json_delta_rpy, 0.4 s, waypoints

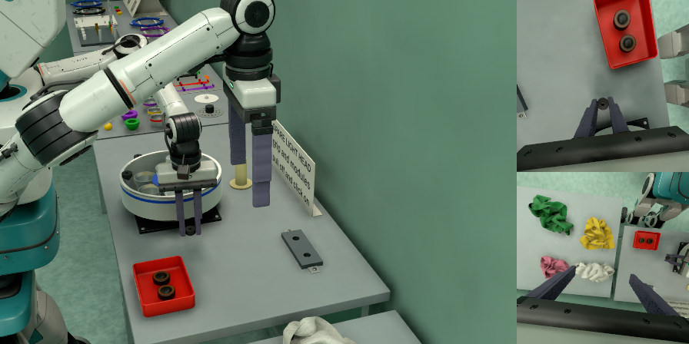R 462 -423 404, 0 0 -100, 0 100 0, 128. L 426 -12 53, 0 -1 -100, -100 8 0, 25. Camera 246 -1251 866, 24 85 -47, 96 -27 0

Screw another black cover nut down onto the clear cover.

{"right": {"position": {"x": 0.1, "y": 0.0, "z": 0.0}}, "left": {"position": {"x": 2.2, "y": 6.1, "z": 39.8}, "rotation": {"roll": 0.2, "pitch": 0.0, "yaw": 24.6}, "grip": 0.12}}
